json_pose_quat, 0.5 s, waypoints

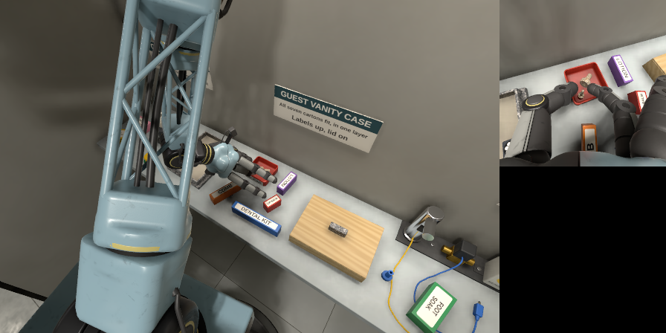R 593 86 70, 58 -46 -67, -57 -82 7, 16, tips 0 -21 176, 30 124 158, 0 18 178, -30 124 157. Camera 102 -169 745, 55 29 -78, 41 -91 -5
{"arm": {"position": [0.593, 0.086, 0.070], "rotation": [0.151, 0.876, -0.259, 0.378], "gripper": 0.016, "thumb": [0.000, -0.021, 0.176], "index": [0.030, 0.124, 0.158], "middle": [0.000, 0.018, 0.178], "ring": [-0.030, 0.124, 0.157]}}

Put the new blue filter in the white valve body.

{"arm": {"position": [0.587, 0.093, 0.109], "rotation": [0.101, 0.920, -0.169, 0.338], "gripper": 0.022, "thumb": [0.000, -0.024, 0.176], "index": [0.030, 0.125, 0.156], "middle": [0.000, 0.021, 0.178]}}
